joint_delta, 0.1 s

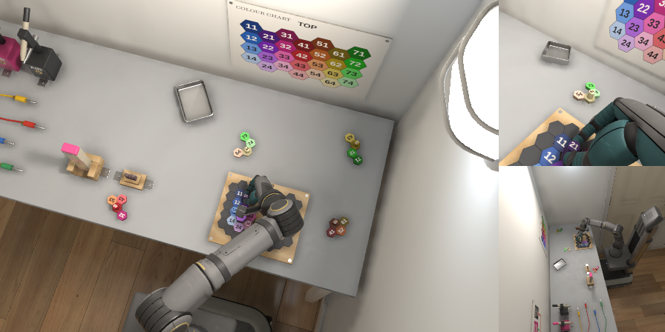R joints -45 14 -80 98 52 76 -42, 456 -52 849, -18 41 -89, 98 13 -14, 3, tips 13 27 105, 13 49 106, 6 37 56. Torso joints 274. Base. Camera 133 -147 2144, 29 8 -95, 26 -96 0

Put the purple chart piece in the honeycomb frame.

R509531508481482513517497t500507498i501493498m500500500 B500500500
